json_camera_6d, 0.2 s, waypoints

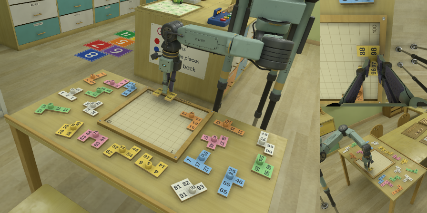R 29 -78 1082, -8 82 56, 52 -45 73, 19. Base. Camera 603, 8 -82 -56
{"arm": {"position": [0.029, -0.078, 1.082], "rotation": [-0.852, -0.345, 0.393, 0.518, -0.448, 0.729], "gripper": 0.019}, "base": [0.000, 0.000, 0.000]}

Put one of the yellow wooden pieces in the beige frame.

{"arm": {"position": [0.028, -0.059, 1.095], "rotation": [-0.855, -0.344, 0.389, 0.513, -0.449, 0.732], "gripper": 0.011}, "base": [0.000, 0.000, 0.000]}
